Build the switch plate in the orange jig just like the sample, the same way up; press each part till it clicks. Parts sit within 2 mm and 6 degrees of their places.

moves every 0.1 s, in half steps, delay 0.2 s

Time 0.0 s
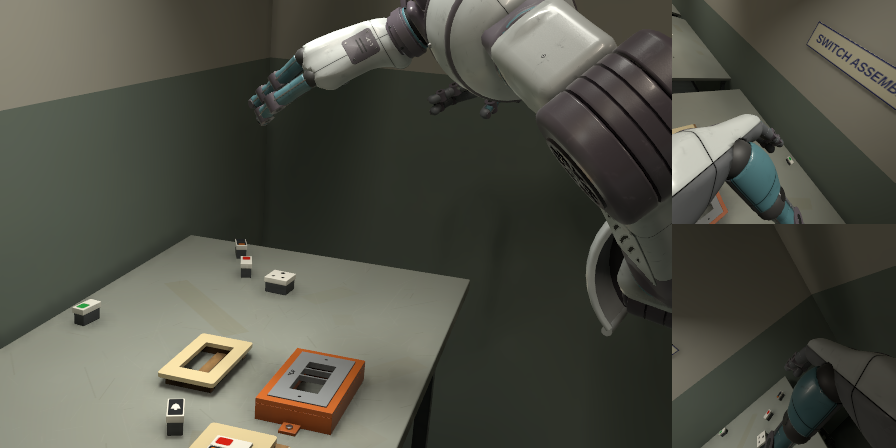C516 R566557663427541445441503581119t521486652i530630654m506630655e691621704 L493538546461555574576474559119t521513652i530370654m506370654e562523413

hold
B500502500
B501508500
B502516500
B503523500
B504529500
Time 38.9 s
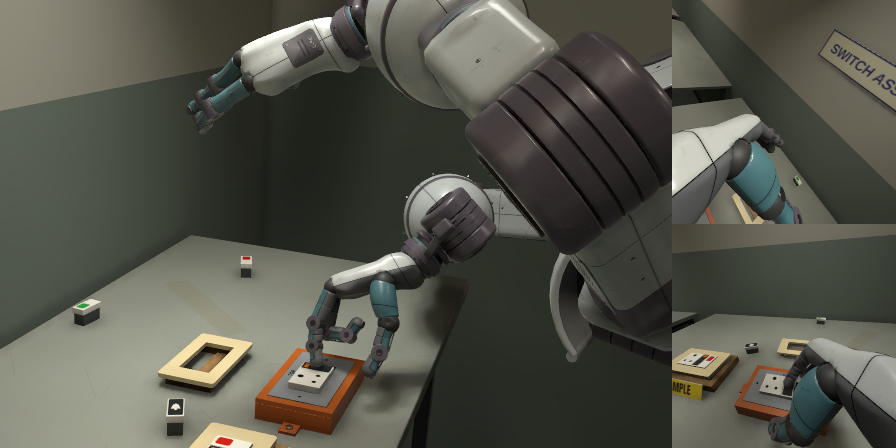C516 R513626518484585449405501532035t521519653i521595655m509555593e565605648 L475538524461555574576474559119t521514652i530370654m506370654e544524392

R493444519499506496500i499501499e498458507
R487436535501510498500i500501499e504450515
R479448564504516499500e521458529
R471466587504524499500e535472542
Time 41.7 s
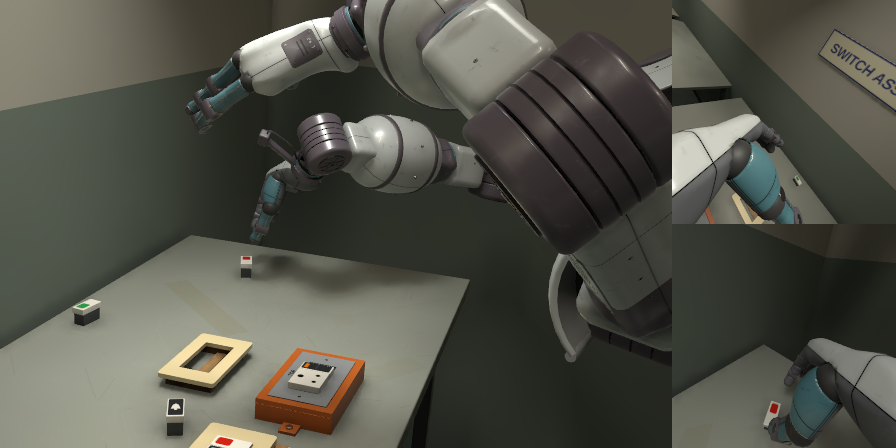C516 R471619638460592497492499600036t521519653i521597654m509555593e591590672 L475538525461555574576474559119t521514652i530370654m506370654e544524392

hold
hold
R493514498
R486528496
R482544495501500502500
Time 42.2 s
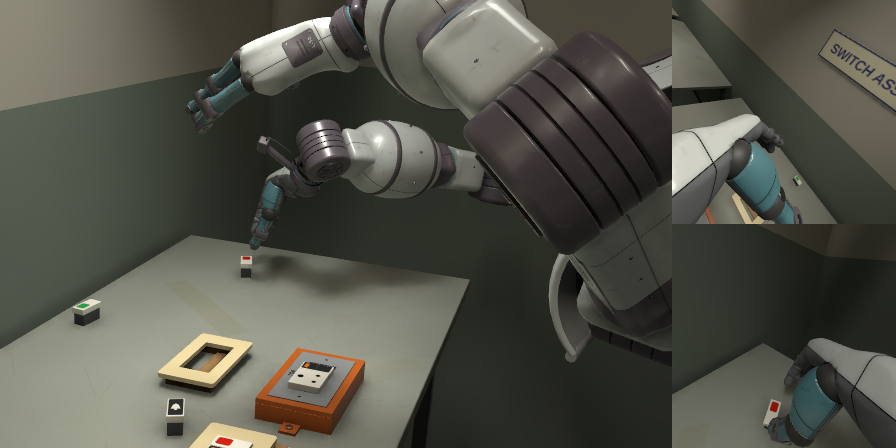C516 R471621638460592498492499600036t521519653i521597654m509555593e591592672 L475538525461555574576474559119t521514652i530370654m506370654e544523392

R484548496e494520493
R491546498
R496532501
R500520500
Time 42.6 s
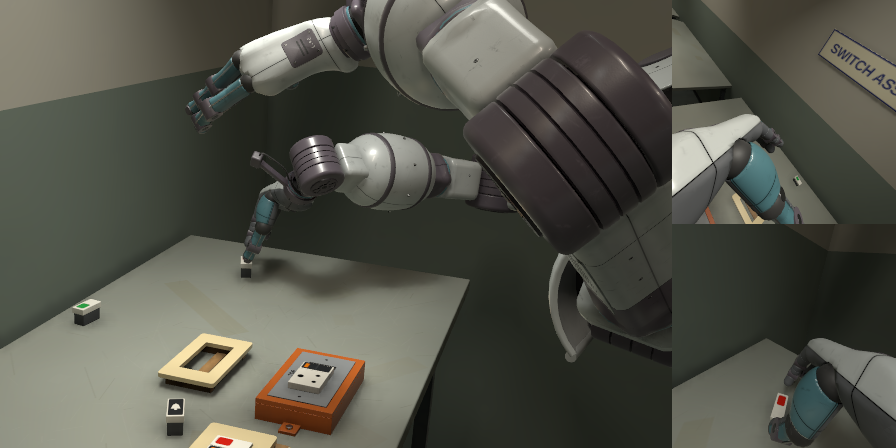C516 R468629637459591498492499600036t521519653i521597654m509555593e589596671 L475538525461555574576474559119t521514652i530370654m506370654e544523392

hold
hold
Rt500502500i500498500
Rt500505500i500495500
R500500500
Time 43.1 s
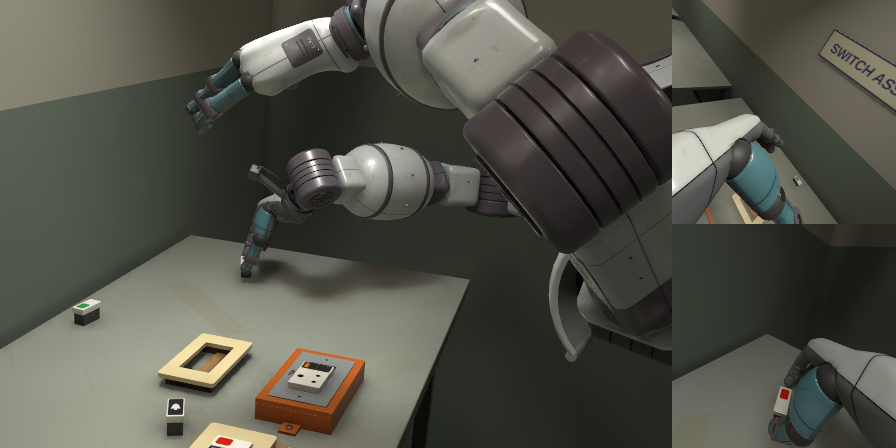C516 R467633637459591498492498600036t521519653i521597654m509555593e589598670 L475538525461555574576474559119t521514652i530370654m506370654e544523392

Rt500504500i500495500
Rt500503500i500495500
Rt500503500
Rt500503500i500495500
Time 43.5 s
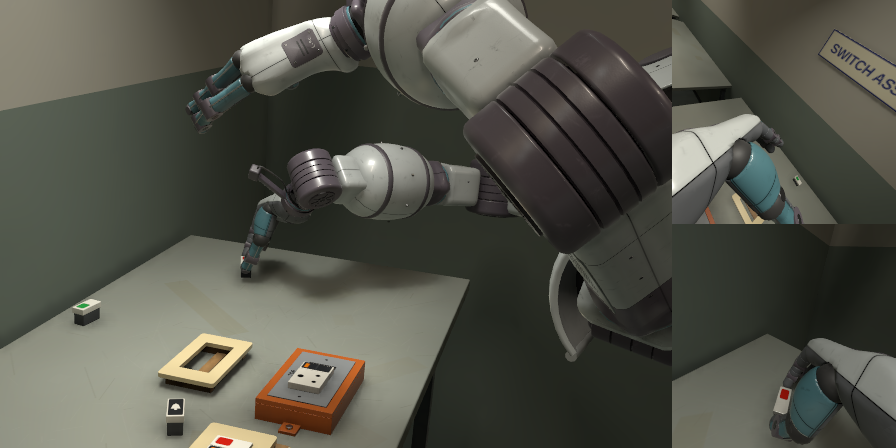C516 R467633637459591498492498600028t521524653i522592655m509555593e589598670 L475538525461555574576474559119t521514652i530370654m506370654e544523392

Rt500504500i500495500
Rt501504499i501495499
Rt501515497i502485497m500500497
Rt503526494i504475493m500499496
Rt502528493i504473492m500499496
Rt503530492i505472492m500500496
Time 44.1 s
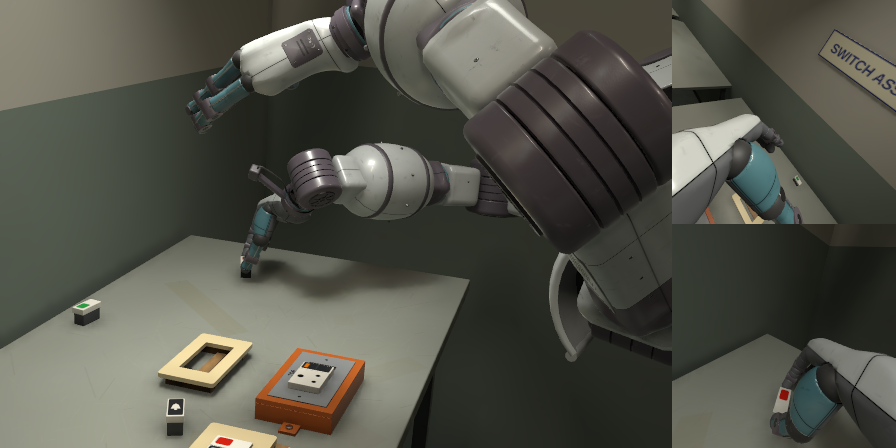C516 R467633637459591498492498600024t521527653i522587655m509555592e589598670 L475538525461555574576474559119t521514652i530370654m506370654e544523392

Rm500500496
R500498500m500500496
R500482500m500500496
R501462498
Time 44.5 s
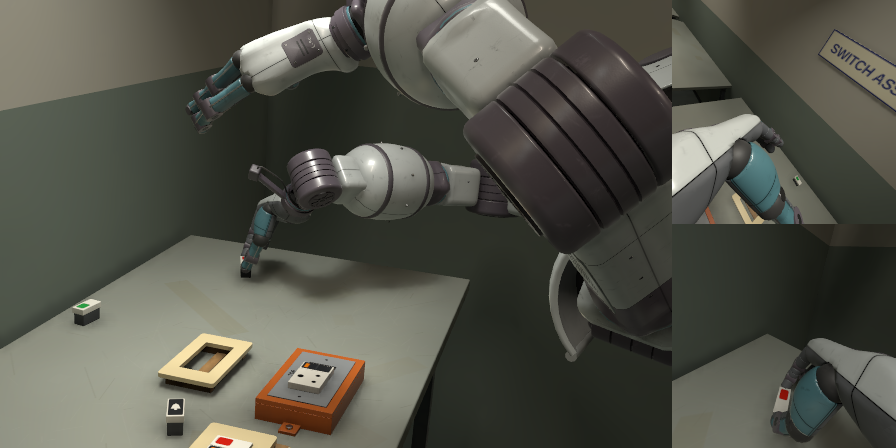C516 R467633637459591498492498600022t521528653i524587655m509554586e589598670 L475538525461555574576474559119t521514652i530370654m506370654e544523392

R505440488500498500500m500500496e496468501
R509430474500492500500e496462501
R518436447500484500500e499468502
R527454420499476498500t504529492m500501498e501480502
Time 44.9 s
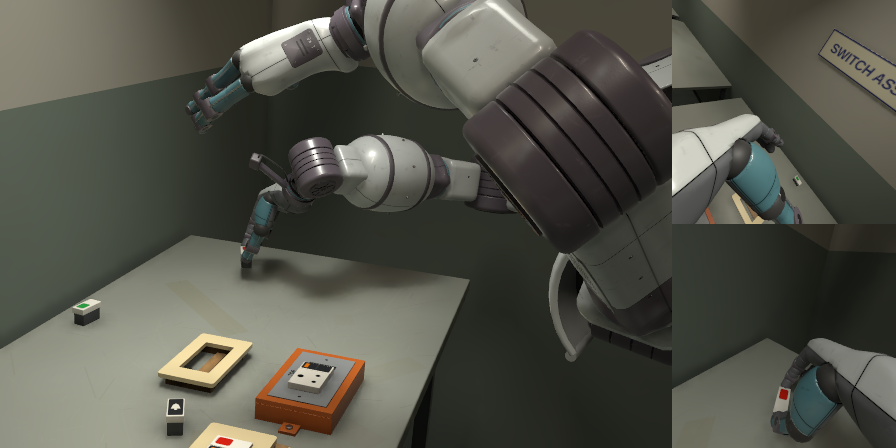C516 R468626636459591498491499600022t521528653i524587655m509554582e588595670 L475538525461555574576474559119t521514652i530370654m506370654e544523392

R533476403499470498500e498492499
R535490397500468500500e500498500
R539502394498466501500e500504500
R537502394498466499500e492504494
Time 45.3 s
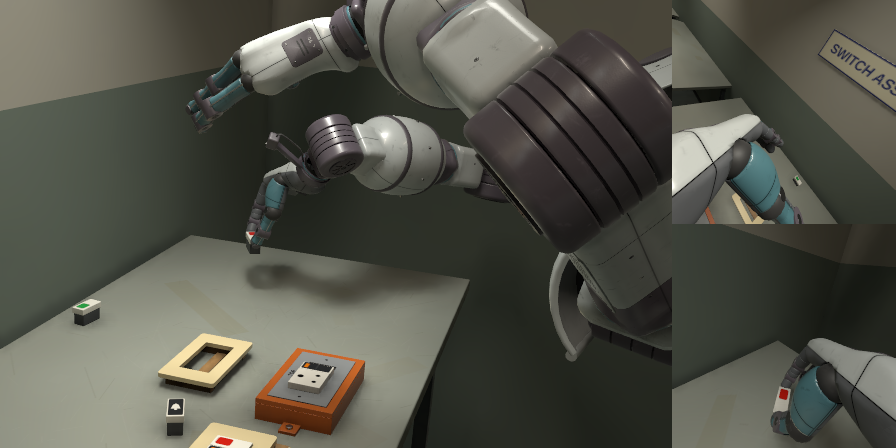C516 R473616621460591492476498597022t521528653i524587655m509555579e588590670 L475538525461555574576474559119t521514652i530370654m506370654e544523392

R537502394499466498500e487506491
R536500392499466498500e482504486
R536500392498466499500e482502486
R536500392498466499500e479502485
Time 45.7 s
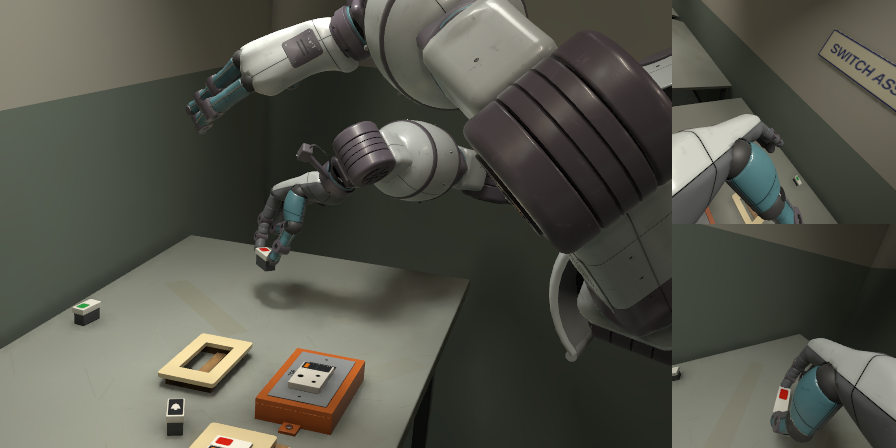C516 R480616599463591483454498589022t521528653i524587655m509555579e587590669 L475538525461555574576474559119t521514652i530370654m506370654e544523392

R537500394498466499500e476504482
R537498394500466500500e471504477
R535500395500466500500t505529492m500501500e468502474
R534500393499466498500e465502470
